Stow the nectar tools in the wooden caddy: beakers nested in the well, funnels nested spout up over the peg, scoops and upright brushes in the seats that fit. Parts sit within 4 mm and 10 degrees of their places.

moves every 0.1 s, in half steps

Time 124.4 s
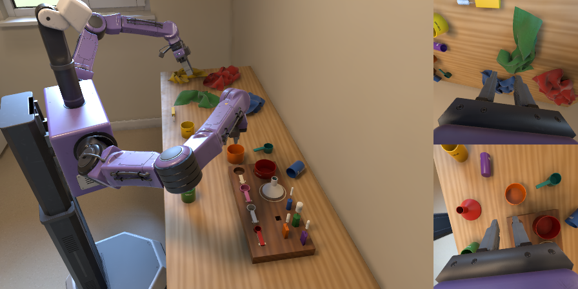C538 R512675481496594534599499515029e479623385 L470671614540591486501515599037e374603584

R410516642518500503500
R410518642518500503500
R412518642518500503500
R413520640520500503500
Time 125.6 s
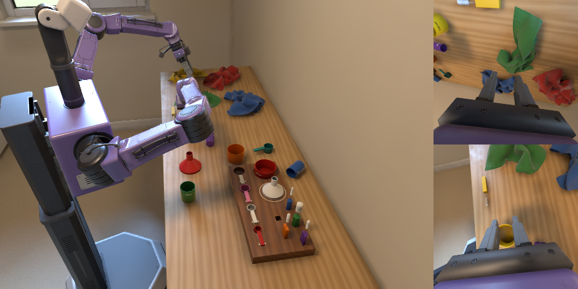C538 R469687551492581558599500514029e486626435 L470671614540591486501514599037e374603584

R417544635518500503500
R416546634518500501500
R418548631518500501500
R424544619516500501500
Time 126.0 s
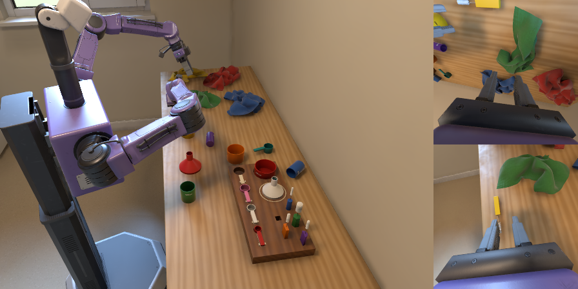C538 R455694573491575565599500515029e479633455 L470671614540591486501514599037e374603584

R437540603514500502500
R456530574512500502500
R472520546
R488510522
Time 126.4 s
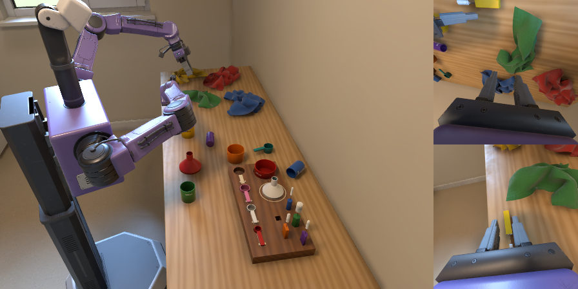C538 R447699586489571569599500515029e471640467 L470671614540591486501515599037e374603584

hold
hold
hold
R502516500500502500500
R504532501
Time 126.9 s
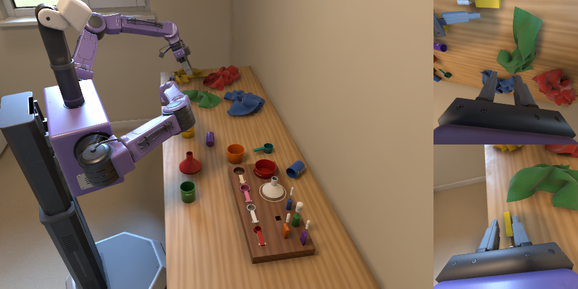C538 R447700586490571570599500515029e471641468 L470671614540591486501515599037e374603584

R504544499
R504544499500502500500
R502538498
R500530500
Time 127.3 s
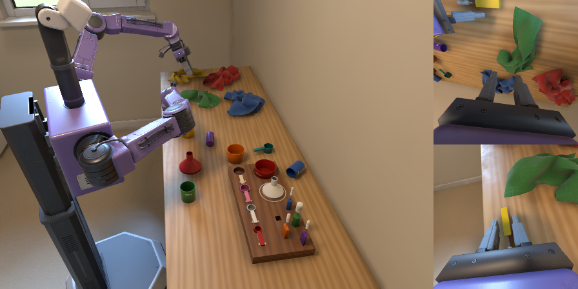C538 R448707586491571570599500513029e470645469 L470671614540591486501515599037e374603584

R498518500
R500510500
hold
hold
